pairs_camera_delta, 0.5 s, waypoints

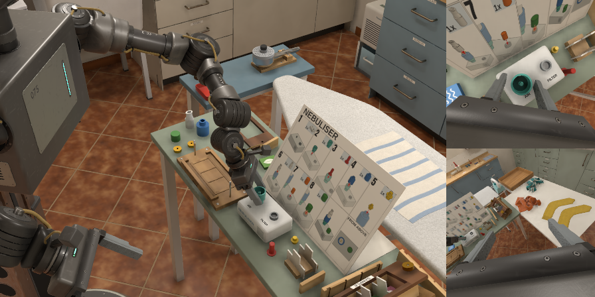R -156 222 887, 83 43 35, -2 67 -75, 110. L 107 133 1583, 46 73 50, -21 63 -74, 56. Camera 1213, -1 -76 -65

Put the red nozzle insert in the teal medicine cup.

R: position x=+1 y=+0 z=+0 | L: position x=-3 y=-11 z=-8 rotation rx=-0.1 ry=-0.4 rz=+0.3
